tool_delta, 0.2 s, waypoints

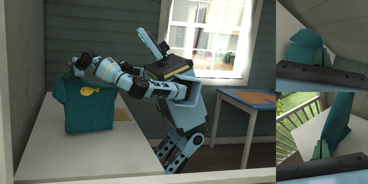R -105 425 1689, -23 54 -81, -96 1 28, 2. L -390 324 1457, -69 63 35, -35 -72 60, 3. Base. Camera 1514, 2 26 97, 100 -8 0

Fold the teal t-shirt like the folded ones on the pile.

R475470555502498499498 L503424493498495501499 B500500500
